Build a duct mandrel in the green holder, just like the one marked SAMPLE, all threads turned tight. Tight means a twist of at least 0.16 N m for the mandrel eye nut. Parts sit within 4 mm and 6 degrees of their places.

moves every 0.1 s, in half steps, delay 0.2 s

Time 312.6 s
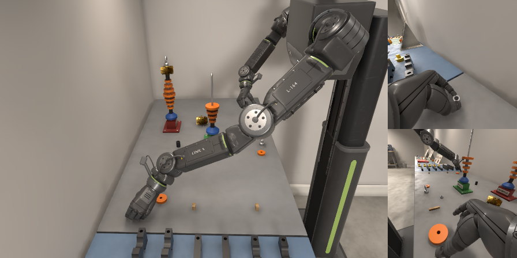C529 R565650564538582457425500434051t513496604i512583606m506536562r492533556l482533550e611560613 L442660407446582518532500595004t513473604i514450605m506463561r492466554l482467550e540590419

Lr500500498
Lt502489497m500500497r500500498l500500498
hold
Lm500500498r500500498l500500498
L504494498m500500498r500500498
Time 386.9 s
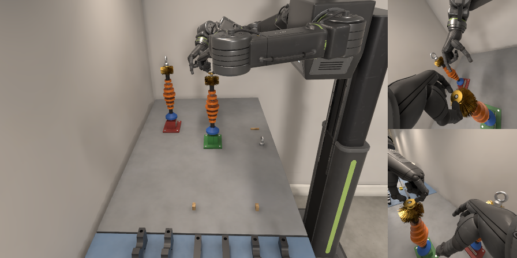C529 R503588537525582448410500456047t513499605i512579606m506536562r492534555l482533550e576566607 L512584509505600505572500431012t514478591i514445592m506463556r492465550l482466546e521540415

L502500499
L502508499
L502516499
L503516496
hold
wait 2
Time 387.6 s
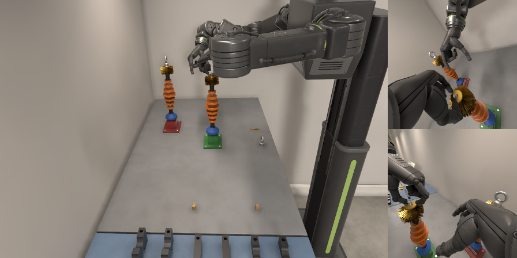C529 R503588537525582448410500456047t513499605i512579606m506536562r492534555l482533550e576566607 L512586509505600505572500431012t514478591i514445592m506463556r492465550l482466546e521541415

hold
Lt499499499i501504498m500500501
L502500499t500499500i500501500m500500501
Lt500501500i500499500m500500499
Lt500502500i500498500m500500499
Lt500503500i500497500
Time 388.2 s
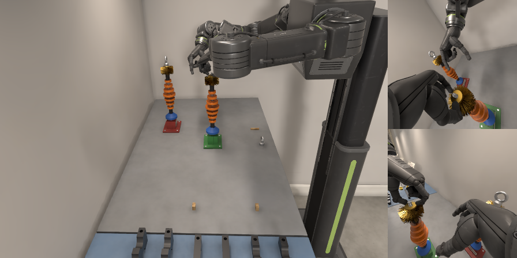C529 R503588537525582448410500456047t513499605i512579606m506536562r492534555l482533550e576566607 L512587509505600505572500431012t514478591i514445592m506463557r492465550l482466546e521542415

Lt499506500i499492500m500500503r500500502l500500501
Lt497510500i498488499m500500504r500502503
Lt499510501i498488500m500500505l500500501
Lr500501503l500500501
Li500497500l500500501
